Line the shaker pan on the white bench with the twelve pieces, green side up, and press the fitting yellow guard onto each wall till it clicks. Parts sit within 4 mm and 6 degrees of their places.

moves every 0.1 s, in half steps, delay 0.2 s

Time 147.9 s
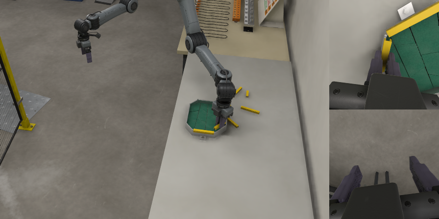C540 R385810731500600500454500589094e448750796 L574807578500600500435499576012e545740662

L500500500500500500500
hold
L500502500
L500514500
L500526500
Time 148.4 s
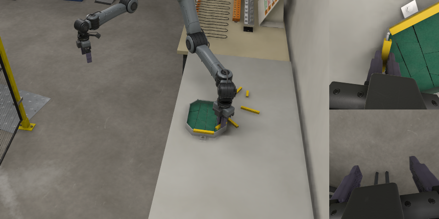C540 R385810731500600500454500589094e448750796 L574807578500600500434500575012e546740662

L500528500498502501500
L501526502
L501520502500500500500
L500514500
L499508498
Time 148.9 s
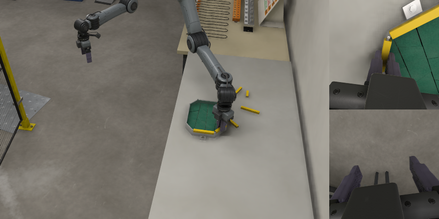C540 R385810731500600500454500589094e448750796 L574813579500600500435500576012e547739662

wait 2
L500504500500500500517
L500502500
hold
L500500500
L500496500
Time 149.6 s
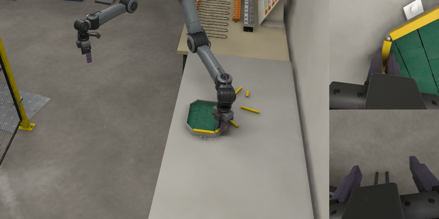C540 R385810731500600500454500589094e448750796 L574814579500600500434500576018e547739662

L498494501
L500484503
L503474510500502500500
L512470536500510500500
L520474567500516500500
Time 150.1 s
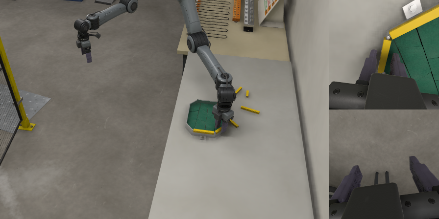C540 R385809731500600500454500589094e448750796 L574812579500600500435500576029e547739662

L529486598500520500500
L534496614501526502500
L536502620503528500500
L536502617502528499500
L534502611502526499500
